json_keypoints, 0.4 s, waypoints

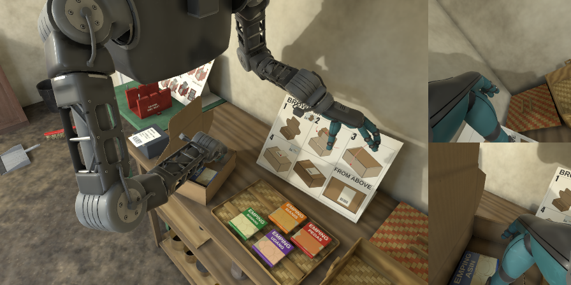R 33 89 106, -31 0 -95, -7 100 2, 66, tips 15 -9 124, 15 101 125, 7 43 70, -10 40 63. L 432 252 302, 36 10 -93, -90 -24 -37, 96, tips 15 12 123, 21 -106 124, 4 -106 125, -13 -107 122. Base. Camera 562 -467 832, -52 57 -64, 74 67 0
{"right": {"points": [70.2, 89.3, 219.9, 35.5, 46.2, 105.1, 29.8, 131.9, 106.8], "thumb": [15.1, -9.0, 124.0], "index": [15.1, 101.1, 125.2], "middle": [6.5, 42.9, 70.5], "ring": [-10.2, 40.1, 63.1]}, "left": {"points": [389.2, 239.5, 413.3, 380.2, 238.2, 280.3, 484.2, 265.7, 323.6], "thumb": [15.1, 12.0, 123.1], "index": [21.1, -105.7, 124.2], "middle": [4.0, -106.2, 125.3], "ring": [-12.5, -106.9, 121.6]}, "base": [0.0, 0.0, 0.000]}

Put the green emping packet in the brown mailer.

{"right": {"points": [141.2, 72.8, 232.5, 85.0, 58.3, 118.8, 120.6, 137.3, 124.3], "thumb": [15.3, -8.4, 124.1], "index": [15.0, 103.2, 124.9], "middle": [6.5, 43.3, 73.5], "ring": [-10.2, 40.1, 65.5]}, "left": {"points": [389.0, 239.1, 413.0, 379.9, 237.9, 280.0, 484.0, 265.4, 323.3], "thumb": [15.0, 11.9, 123.1], "index": [21.1, -105.6, 124.2], "ring": [-12.6, -106.9, 121.5]}, "base": [0.1, 0.0, 0.000]}
